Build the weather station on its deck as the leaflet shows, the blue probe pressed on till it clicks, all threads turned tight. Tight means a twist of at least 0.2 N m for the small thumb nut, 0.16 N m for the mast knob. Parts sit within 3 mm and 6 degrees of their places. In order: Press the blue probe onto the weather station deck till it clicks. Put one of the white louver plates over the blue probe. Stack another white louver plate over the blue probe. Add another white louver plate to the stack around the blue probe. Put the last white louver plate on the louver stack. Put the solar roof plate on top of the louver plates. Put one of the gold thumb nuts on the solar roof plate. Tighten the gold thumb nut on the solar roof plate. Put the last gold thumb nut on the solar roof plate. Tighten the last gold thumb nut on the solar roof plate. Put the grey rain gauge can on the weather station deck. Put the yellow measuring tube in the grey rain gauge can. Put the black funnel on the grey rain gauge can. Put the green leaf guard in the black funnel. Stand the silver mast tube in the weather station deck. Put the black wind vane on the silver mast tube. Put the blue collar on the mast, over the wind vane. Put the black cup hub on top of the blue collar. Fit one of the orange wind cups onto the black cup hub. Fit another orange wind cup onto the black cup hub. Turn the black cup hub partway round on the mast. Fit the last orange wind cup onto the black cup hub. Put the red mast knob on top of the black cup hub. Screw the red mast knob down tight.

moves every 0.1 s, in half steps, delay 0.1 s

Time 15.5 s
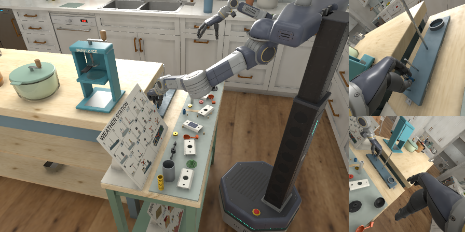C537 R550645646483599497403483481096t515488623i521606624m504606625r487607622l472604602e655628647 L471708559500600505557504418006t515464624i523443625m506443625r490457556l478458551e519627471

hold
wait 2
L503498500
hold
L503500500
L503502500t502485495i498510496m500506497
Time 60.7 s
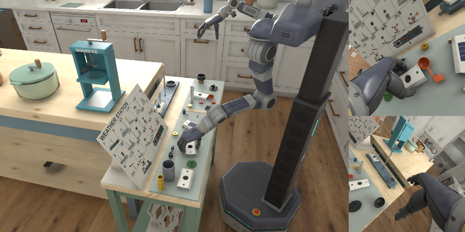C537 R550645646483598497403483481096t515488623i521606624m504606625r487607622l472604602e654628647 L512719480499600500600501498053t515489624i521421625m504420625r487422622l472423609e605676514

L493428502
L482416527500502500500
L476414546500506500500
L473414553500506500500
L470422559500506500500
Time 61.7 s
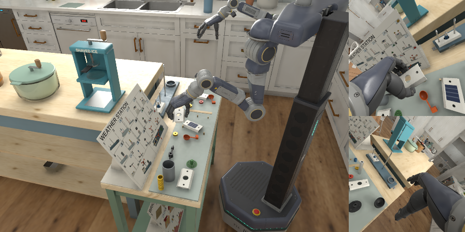C537 R550645646483598497403483481096t515488623i521606624m504606625r487607622l472604602e654628648 L499686504499600500600501490053t515488624i521420625m504420625r487422622l472423609e588680500

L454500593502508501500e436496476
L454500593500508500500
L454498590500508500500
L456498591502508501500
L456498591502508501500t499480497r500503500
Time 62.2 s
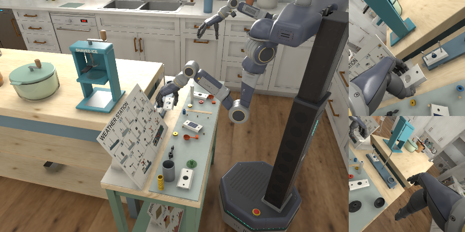C537 R550645646483598497403483481096t515488623i521606624m504606625r487607622l472604602e655628647 L486686530499600499599501483053t515488624i521420625m504420625r487422622l472423609e569678495

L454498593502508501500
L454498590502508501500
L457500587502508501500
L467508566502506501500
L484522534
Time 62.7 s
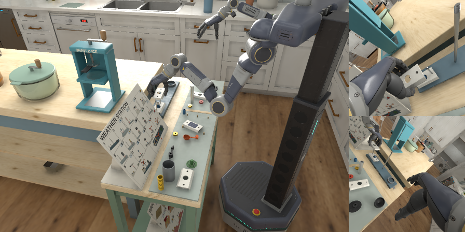C537 R550645646483599497403483481096t515488623i521606624m504606625r487607622l472604602e655628648 L473686556499600500597501476053t515488624i521420625m504420625r487422622l472423609e549671500

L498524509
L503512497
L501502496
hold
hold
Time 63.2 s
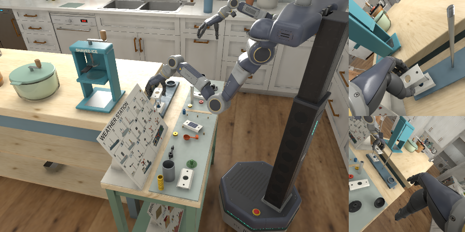C537 R550645646483598497403483481096t515488623i521606624m504606625r487607622l472604602e655628648 L471691560499600500597501475053t515488624i521420625m504420625r487422622l472423609e548671502

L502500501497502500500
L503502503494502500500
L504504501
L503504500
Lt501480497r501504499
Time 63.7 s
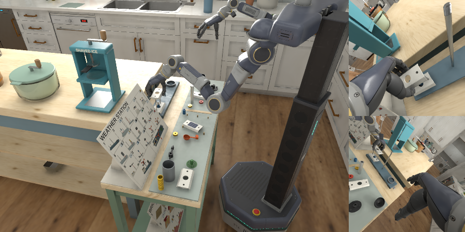C537 R550645646483599497403483481096t515488623i521606624m504606625r487607622l472604602e655628647 L471691561499600498597501474053t515488624i521420625m504420625r487422622l472423609e548670502

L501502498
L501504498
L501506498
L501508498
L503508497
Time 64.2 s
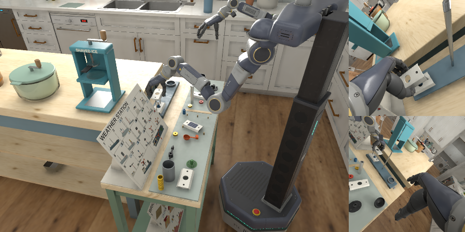C537 R550645646483598497403483481096t515488623i521606624m504606625r487607622l472604602e655628647 L471693561499600498596501474053t515488624i521420625m504420625r488424621l472423609e548671502

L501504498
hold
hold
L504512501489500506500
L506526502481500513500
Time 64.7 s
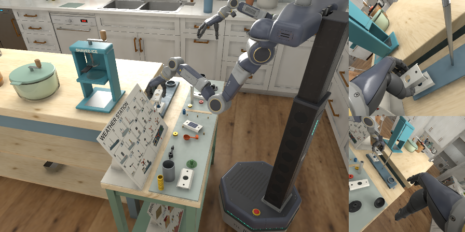C537 R550645646483598497403483481096t515488623i521606624m504606625r487607622l472604602e655628647 L471694561499600498597501474052t515488624i521420626m504421625r488425621l472423609e549671502

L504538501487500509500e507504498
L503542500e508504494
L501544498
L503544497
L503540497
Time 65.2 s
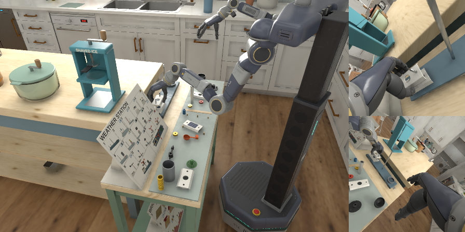C537 R550645646483598497403483481096t515488623i521606624m504606625r487607622l472604602e655628648 L471704561493599488596504474052t515487624i521420626m504421625r488425621l472423609e551672502

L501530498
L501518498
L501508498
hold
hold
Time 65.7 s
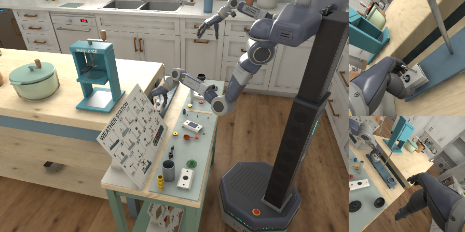C537 R550645646483598497403483481096t515488623i521606624m504606625r487607622l472604602e655628647 L471711561492599489596504474052t515487624i521420626m504421625r488425621l472423609e553673501

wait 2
Lt501490499i500506499m500502500
L501502498500502500500t500499500i500500501m500500501r500500501
L501502498500500500500t500501500i500498500m500498500r500498500l500498500
L503496497t500502500i500497500m500497500r500497500l500497500
L504468498t500503500i500496500m500496500r500496500l500495500
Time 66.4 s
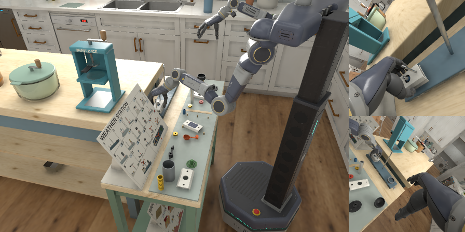C537 R550645646483598497403483481096t515488623i521606624m504606625r487607622l472604602e655628647 L471711561492599489596505473055t515489624i521418626m504420625r488424621l472423609e553673501

L507434501500504500500t500507500i500493500m500493500r500488500l500490500
L516408506500512500500t500507500m500493500r500488500l500488499
L526398509500518497500t500504500l500492499
L534398513500520497500e467482501
L541406517500522497500m500499500e467482501
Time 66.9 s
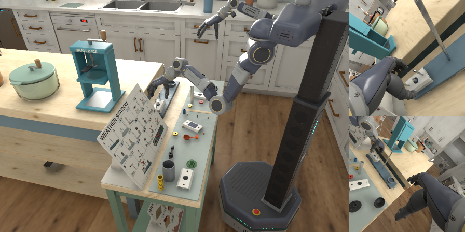C537 R550645646483598497403483481096t515488623i521606624m504606625r487607622l472604602e655628647 L475693562492599489594504466070t515496624i521411626m504411625r488411621l472409608e550672502

L542436518500528497500
L542468518500534497500
L545488518500538497500
L550498519500538497500
L551500520500536497500
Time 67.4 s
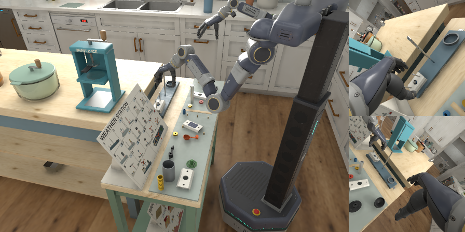C537 R550645646483599497403483481096t515488623i521606624m504606625r487607622l472604602e655628647 L486679567491599491581502441071t515496624i521411626m504411625r488410621l472408608e547670501

L553498522500536497500
L553500522501538496500
L553500522501538496500
L551498520501536498500
L551500520500536497500
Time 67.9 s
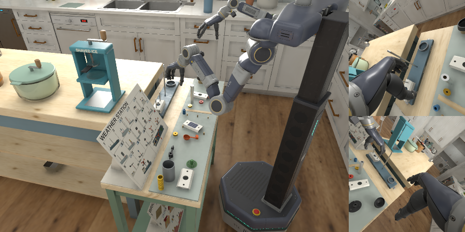C537 R550645646483598497403483481096t515488623i521606624m504606625r487607622l472604602e655628647 L500679574491599494555500416071t515496624i521411626m504411625r488410621l472408608e551672500

L553500522500538497500
L551498523501538496500
L551498523501536496500e490496499
L551500520500536497500e489494501
L551500520500538497500e489496504
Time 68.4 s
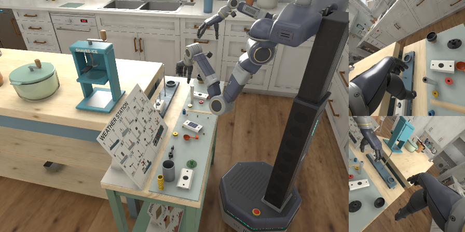C537 R550645646483598497403483481096t515488623i521606624m504606625r487607622l472604602e655628647 L514679580492600498523499403071t515496624i521411626m504411625r488410621l472408608e550672500

L551498520501538498500
L550498522501536498500
L550502522501536496500
L547510519501536496500
L544522517500534497500
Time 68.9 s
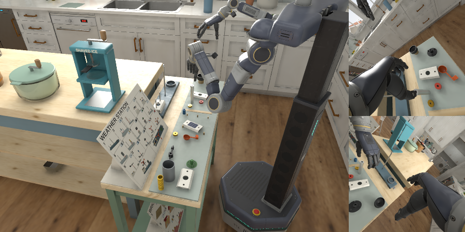C537 R550645646483598497403483481096t515488623i521606624m504606625r487607622l472604602e655628648 L528679587494600500487499401071t515496624i521411626m504411625r488410621l472408608e548671502

L539554516500528497500
L534586513501522498500
L531600511501518498500
L525598508500516500500
L519582506500512500500
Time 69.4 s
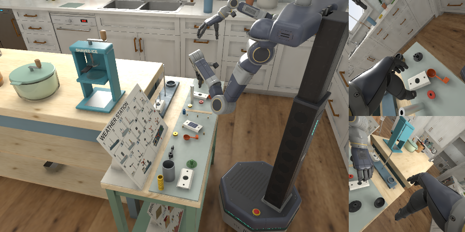C537 R550645646483598497403483481096t515488623i521606624m504606625r487607622l472604602e655628648 L538696591497600501463500407071t515496624i521411626m504411625r488410621l472408608e554674502

L515560505500510500500
L509532502
hold
L500500497
L500498497
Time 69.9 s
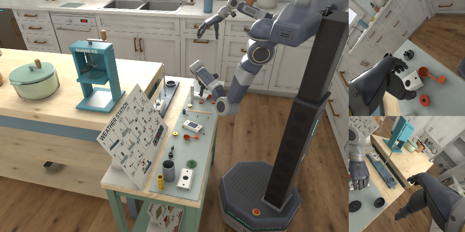C537 R550645646483598497403483481096t515488623i521606624m504606625r487607622l472604602e655628648 L541710593497600501456500410071t515496624i521411626m504411625r488410621l472408608e558675501

hold
hold
L488516505
L477534512501502498500e475490507
L481540510e480492504
L492538503
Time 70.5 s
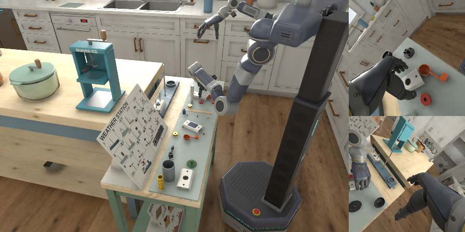C537 R550645646483598497403483481096t515488623i521606624m504606625r487607622l472604602e655628648 L538714594497600502455500411071t515496624i521411626m504411625r488410621l472408608e556675502

L500524500
hold
hold
hold
Lt501494500i500502499m500504500r499505500l500503501
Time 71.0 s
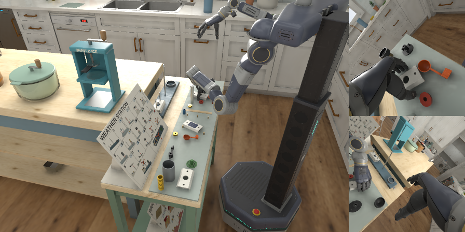C537 R550645646483598497403483481096t515488623i521606624m504606625r487607622l472604602e655628647 L537719595497600502455501411071t515496624i521411626m504411625r488410621l472408608e556674502

Lt500487500i500510499m500512500r499512500l500511501
Li500512500m500512500l500511501
Lt500493500i500502500m500501500r500504500l500504499
Lt501487499i500504500m500500499r500502500l500502499
L503504497t501480498i500507499m500503499
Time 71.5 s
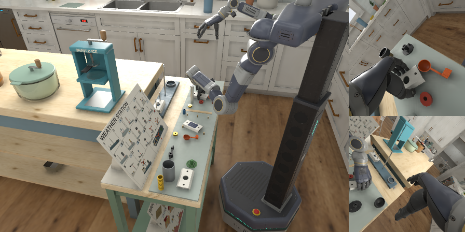C537 R550645646483598497403483481096t515488623i521606624m504606625r487607622l472604602e655628647 L537719595497600502455500411056t515490624i521419625m504420625r487421621l472419609e556674503

Lt501480498i499509499
Lt501480498i499511499m500506500r501503500l500502500
Li500511499
Lm500506499l500502500
L503504497500500500500t502480497
hold
L503498497
L500468497500498500500
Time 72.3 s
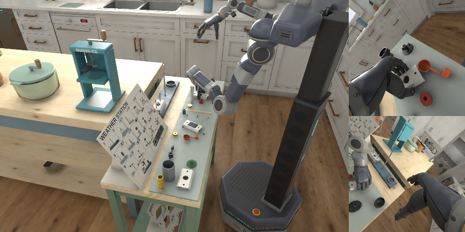C537 R550645646483598497403483481096t515488623i521606624m504606625r487607622l472604602e655628648 L537719595497600502455500411053t515487624i521420625m504420625r488422622l472423609e556674502

L495432496500496500500
L490404494500492500500
L488394490501488498500
L485390490500488500500
L485390490500488500500
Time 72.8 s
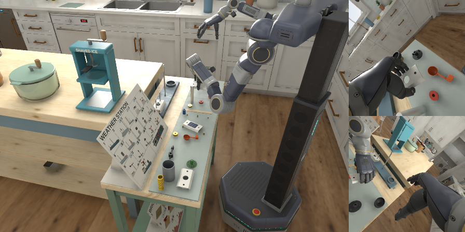C537 R550645646483598497403483481096t515488623i521606624m504606625r487607622l472604602e655628648 L535697593497600502462501408053t515487624i521420625m504420625r488422622l472423609e552673503

L482390490500486500500e449468514
L479398487500486500500e447466512
L472430484500478500500
L465464480500470500500
L457490476500464500500
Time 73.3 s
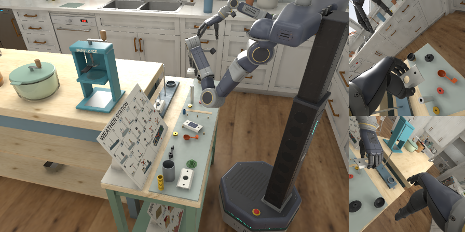C537 R550645646483598497403483481096t515488623i521606624m504606625r487607622l472604602e655628647 L528673590496600501478500402053t515487624i521420625m504420625r488422622l472423609e541666506

L454504474500462500500
L454512474500462500500t500480497m501506499r499502500
L453514475500464500500
L453514475500464500500
L453514475500462500500
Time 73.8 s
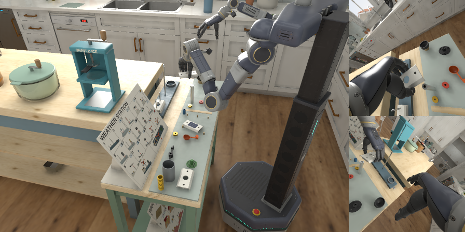C537 R550645646483598497403483481096t515488623i521606624m504606625r487607622l472604602e655628648 L515675584497600500513500401053t515487624i521420625m504419625r487423622l472423609e544669502

L454514474500462500500
L453512472500462500500
L454512474499462502500
L453512475499462502500
L453512475500462500500
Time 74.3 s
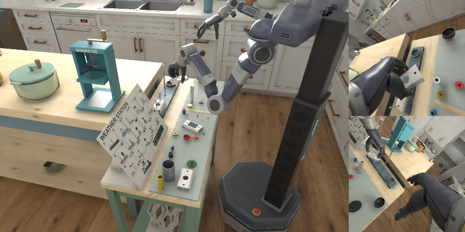C537 R550645646483598497403483481096t515488623i521606624m504606625r487607622l472604602e655628648 L502679577497600498548500412053t515487624i521420625m504419625r487423622l472423609e548671500

L453512475500462500500
L454514474499462502500e497498497
L454514474499464502500e495496496
L451512474502464501500
L453512475502462501500
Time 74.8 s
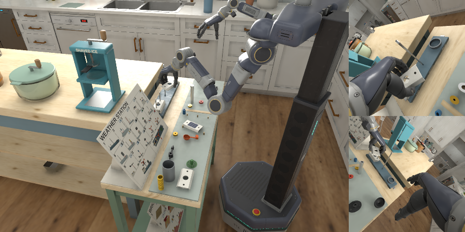C537 R550645646483598497403483481096t515488623i521606624m504606625r487607622l472604602e655628647 L488683570498600497575500434053t515487624i521420625m504419625r487423622l472423609e548671500

L453512475500462500500
L453512475499462502500
L456512475499464502500
L459514477500466500500
L470518482500474500500
